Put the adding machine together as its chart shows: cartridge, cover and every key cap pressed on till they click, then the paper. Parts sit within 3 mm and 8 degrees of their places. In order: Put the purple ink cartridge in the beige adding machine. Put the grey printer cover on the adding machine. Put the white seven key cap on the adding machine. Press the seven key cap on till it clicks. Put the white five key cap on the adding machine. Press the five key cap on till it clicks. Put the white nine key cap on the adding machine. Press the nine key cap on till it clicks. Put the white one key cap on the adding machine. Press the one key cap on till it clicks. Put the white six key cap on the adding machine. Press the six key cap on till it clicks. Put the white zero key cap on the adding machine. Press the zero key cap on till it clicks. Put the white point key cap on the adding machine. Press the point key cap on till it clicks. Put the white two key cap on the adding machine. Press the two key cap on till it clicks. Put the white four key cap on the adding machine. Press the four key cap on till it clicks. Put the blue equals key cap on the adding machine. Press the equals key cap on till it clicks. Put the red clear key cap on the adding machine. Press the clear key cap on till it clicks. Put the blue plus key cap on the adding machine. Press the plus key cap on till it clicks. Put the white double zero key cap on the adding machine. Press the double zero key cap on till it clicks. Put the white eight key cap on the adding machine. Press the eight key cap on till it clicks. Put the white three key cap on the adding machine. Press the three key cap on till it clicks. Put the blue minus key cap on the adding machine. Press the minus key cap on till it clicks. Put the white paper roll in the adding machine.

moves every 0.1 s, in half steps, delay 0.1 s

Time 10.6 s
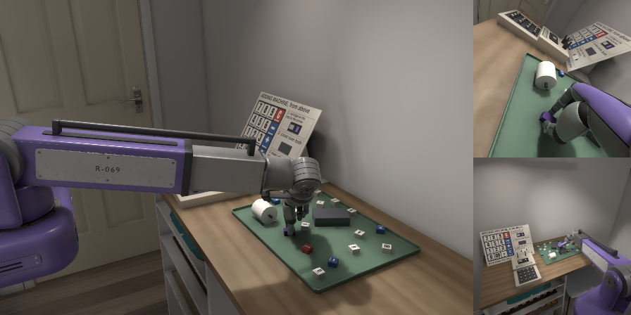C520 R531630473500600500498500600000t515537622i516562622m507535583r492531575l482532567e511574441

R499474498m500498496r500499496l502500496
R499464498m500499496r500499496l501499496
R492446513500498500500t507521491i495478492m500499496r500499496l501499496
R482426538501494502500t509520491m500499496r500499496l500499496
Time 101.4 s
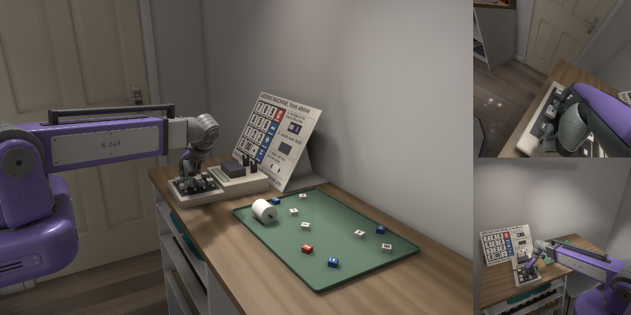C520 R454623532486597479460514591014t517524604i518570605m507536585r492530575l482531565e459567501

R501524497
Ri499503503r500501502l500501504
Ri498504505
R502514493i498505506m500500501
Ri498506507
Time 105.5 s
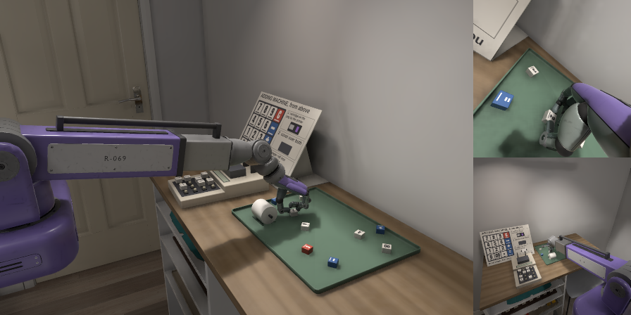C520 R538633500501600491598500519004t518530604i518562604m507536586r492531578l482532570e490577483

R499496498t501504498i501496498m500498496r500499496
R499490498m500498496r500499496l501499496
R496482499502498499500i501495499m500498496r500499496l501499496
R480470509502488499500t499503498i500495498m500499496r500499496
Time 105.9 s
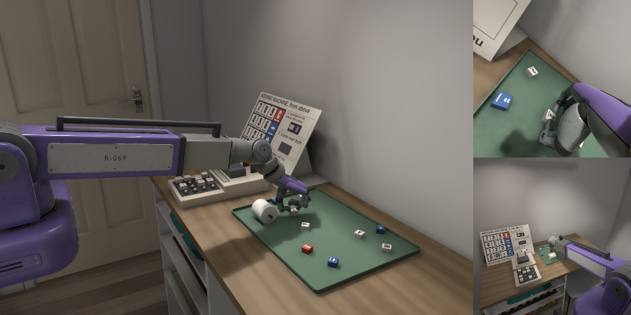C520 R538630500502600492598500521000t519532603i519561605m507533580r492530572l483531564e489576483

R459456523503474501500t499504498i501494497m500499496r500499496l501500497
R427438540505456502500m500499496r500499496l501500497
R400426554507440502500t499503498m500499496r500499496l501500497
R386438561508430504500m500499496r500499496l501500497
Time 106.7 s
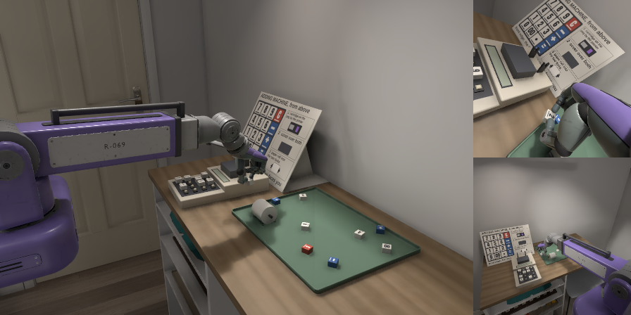C520 R500614522501600499554500584000t519533604i519562605m507532571r492529565l483531557e468561482

R385500565506426511500
R386500567503426509500
R386500567501426510500
R386502567501428510500
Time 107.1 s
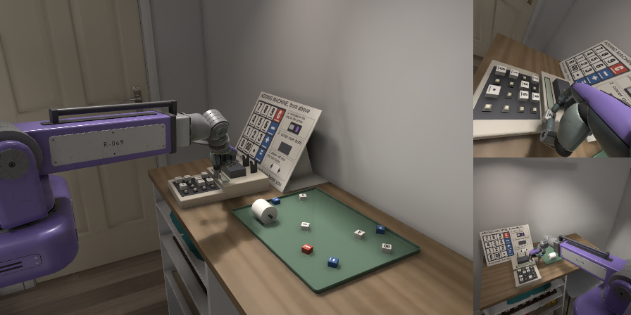C520 R477614536496600499504501600000t519533604i519562605m507532570r492528564l483531557e463562491

R393508563501432510500
R413522549501446510500
R440532534501460508500
R469524515
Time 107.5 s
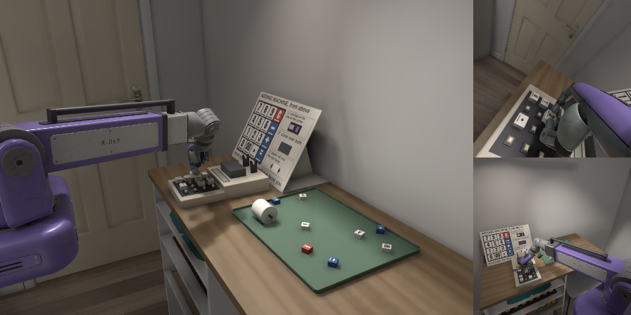C520 R458619547492600496464500593000t519533604i519562605m507532570r492528564l483531557e459565504

R489508504501492502500
R497500499
R499498498501500502500
hold
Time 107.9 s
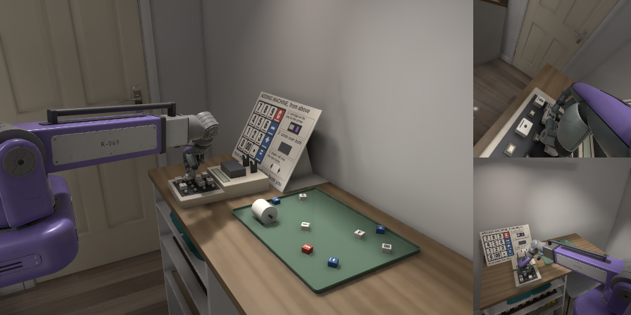C520 R457620547491600496462500593000t519533604i519562605m507532570r492528564l483531557e459567505

hold
R501506497502502499500
R501512497504504499500
R501512497
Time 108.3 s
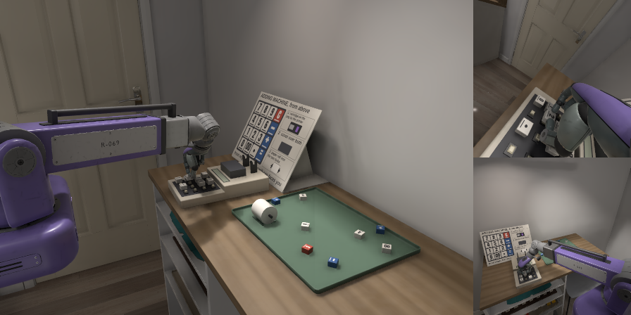C520 R457621547491600498464499593000t519533604i519562605m507532570r492528564l483531557e459568505

R499510498
R499508498
R499506498
R499506498
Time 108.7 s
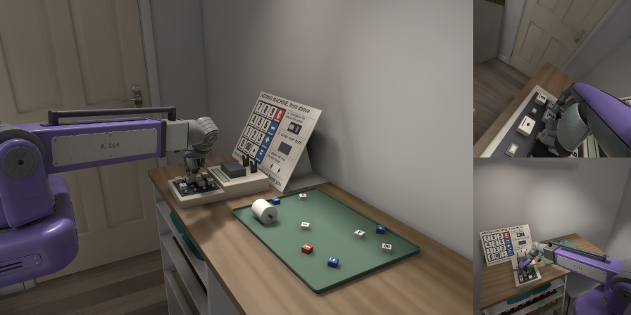C520 R457623547491600498464499593000t519533604i519562605m507532570r492528564l483531557e459570504

R499504498
R499502498
hold
hold
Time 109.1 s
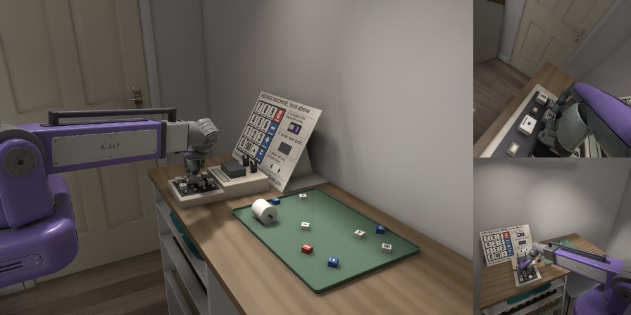C520 R457624547491600498464499593000t519533604i519562605m507532570r492528564l483531557e459570504

R501498497t499502499i501495498
Rt499501499i500498499
R499496498t500499500i500501500r500500501
R499494498r500499500
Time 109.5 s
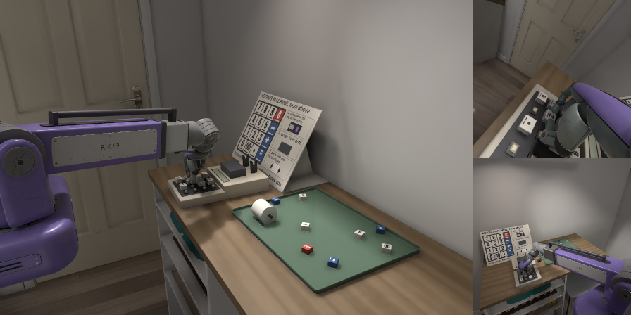C520 R457624547491600498464499593000t518532604i519562605m507532570r493528565l483531557e459570504

R499490498t500498500i500501500r500500499
R501488496498500501500t500497500i499503501m500501504r500500503l500500502
R502488489490500497500t500494500i499506500m500502509r499501506l500500508
R505490483485498495500t499493500i499508500m500502511l500500505
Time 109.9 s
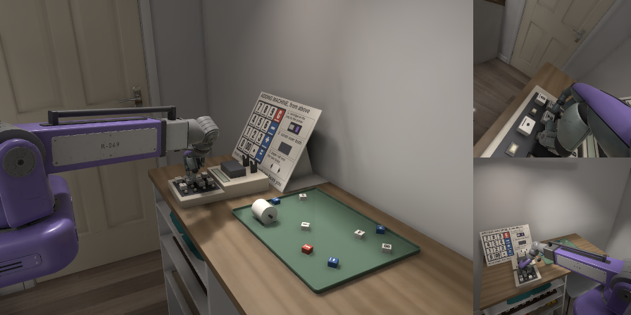C520 R457622545493600494464503593007t519527604i518567605m507533576r492529569l483531561e458568505

R505494479482498491500t499495500i499506500m499502510r499503507l499501508
R505498479480498492500t499498500m499503508l499501505
R504516486r500502505
R502530495l500501502
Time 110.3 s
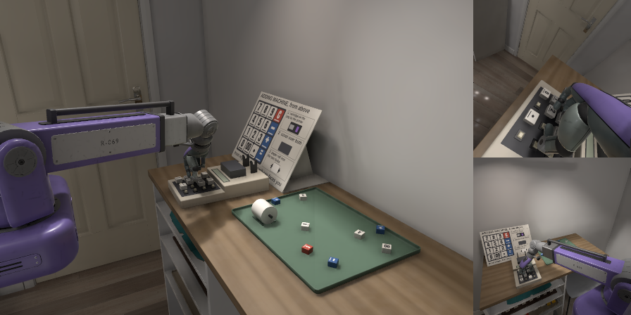C520 R458623542497599484463514592014t517524604i517571605m506536585r492531575l482532567e458566507

R501524497r500500503l501501504
R502518495m500500501
Ri499503505
Ri499504506l500500501
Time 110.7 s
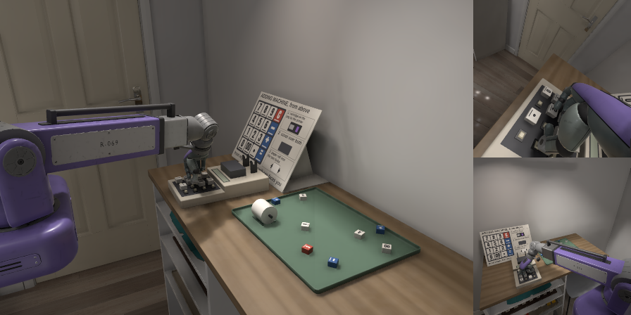C520 R458624543496599485463512592013t517524604i518568601m506536587r492531579l482533570e458568507

R502514493i498505507
R502504493
R502486493i498506508
R504474492i498507507
R504468494497502499500
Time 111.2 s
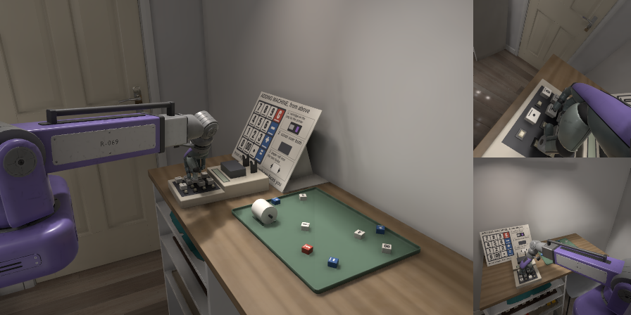C520 R459621542496599484463513592016t517524604i516574609m506536587r492531579l482532570e458565506

R522474484499514498500i500499498
R550486466501532497500i501497496
R576494446503552497500i501496496
R598498434503566497500
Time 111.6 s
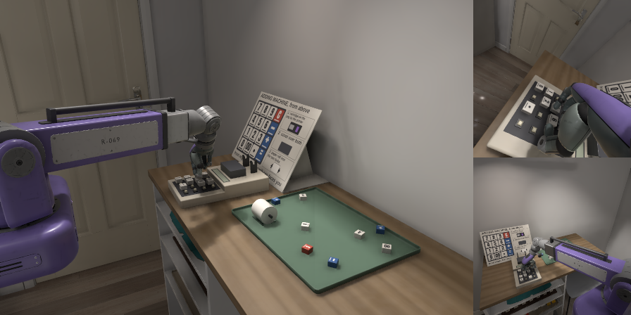C520 R468618536494599486484513598015t517524604i517572606m506536587r492531579l482532570e461562498

R606500427504572494500i500499499
R610500426504574492500
R611498423502574493500
R612498425500574494500
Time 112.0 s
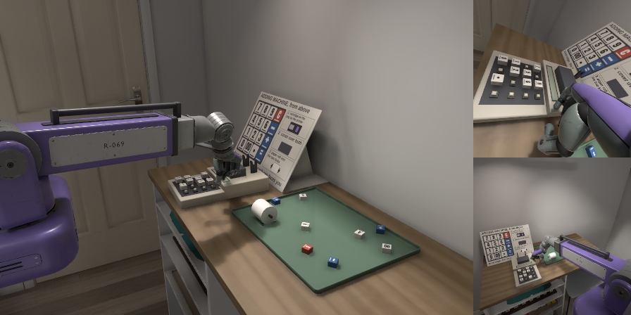C520 R493618520491599493541510590014t517524604i517571605m506536587r492531579l482532570e468563483

R610498426499574492500
R612498425499576490500
R610498426499574490500
R610498426497574491500
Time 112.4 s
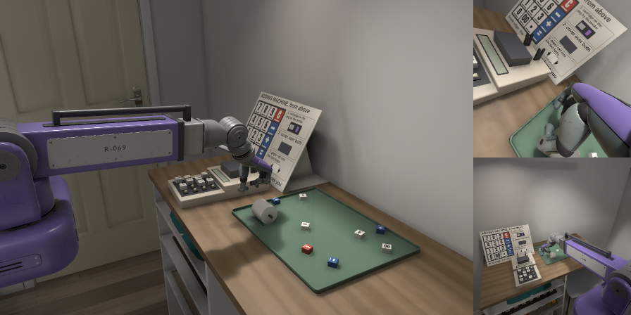C520 R513618506492600496578508562014t517524604i517571605m506536587r492531579l482532570e476563475

R610498428495574491500
R608498428495574493500
R610498428494576494500
R610500426494576494500
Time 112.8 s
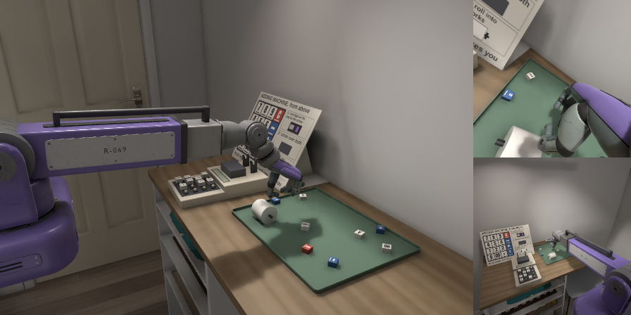C520 R536618492494600497599506513015t517524604i517571605m506536587r492531579l482532570e490563474

R612500427492576494500
R610500428492574494500
R612512427492574494500
R610536428490576497500
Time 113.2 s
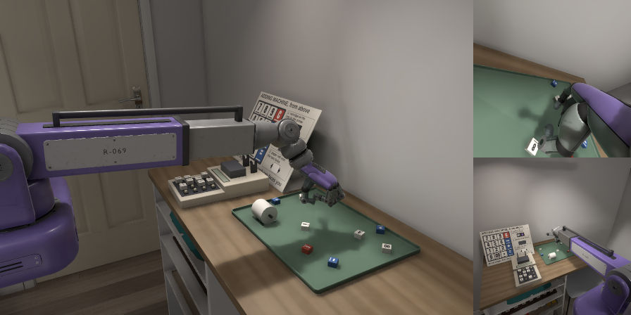C520 R559619477495600496592503461015t517524604i517571605m506536587r492531579l482532570e512565476

R597552437491566499500
R573554453493550498500
R541540471495528498500
R516518486497512499500
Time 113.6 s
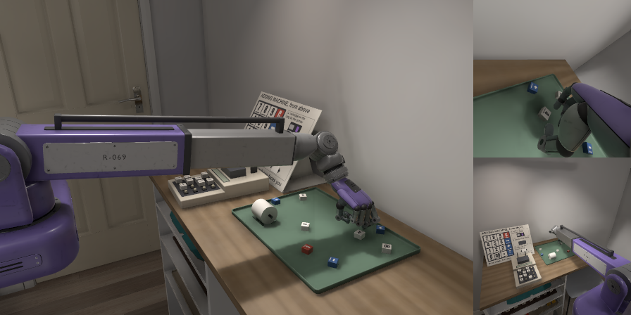C520 R575629467493600494572501430015t517524604i517571605m506536587r492531579l482532570e532575478

hold
hold
hold
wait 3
R497498499
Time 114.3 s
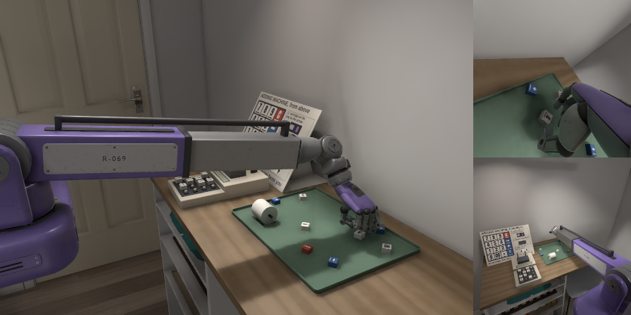C520 R575630467494600494571500430015t517524604i517571605m506536587r492531579l482532570e533575478

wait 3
R501508502500502500500t500503500i500496500
R503518501500504500500t500505500i501495500
R503516501i501495500
Rt500503500i501495499
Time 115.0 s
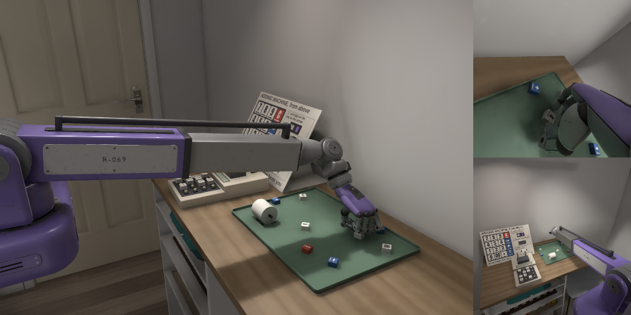C520 R576633467493600494570500428008t517528604i518567605m506536587r492531579l482532570e534578479

Rt500502500i500495499
Rt500502500i500495499
Rt500502500i500495499
Rt500499499i500499499
